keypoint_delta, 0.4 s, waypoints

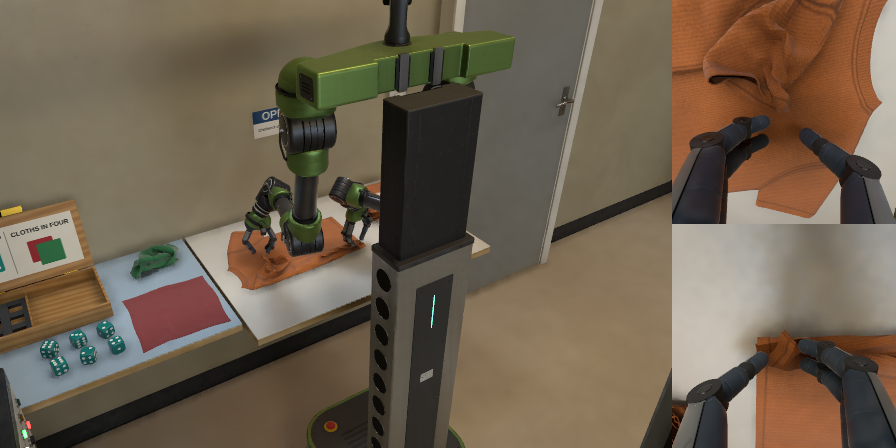R 63 1136 1766, -1 100 0, -75 -1 -66, 33, tips 0 -26 145, 12 24 147, -12 24 147. L -277 1133 1703, 0 100 1, -96 0 -28, 32, tips 0 25 145, 12 -24 146, -12 -24 146. Base. Camera 1981, -1 52 85, 100 1 0

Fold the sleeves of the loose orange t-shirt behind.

R470413536487495531485499520t500499500i500501500m500500500 L503396509502501487510500490t500501500i500499500m500498500 B500500500
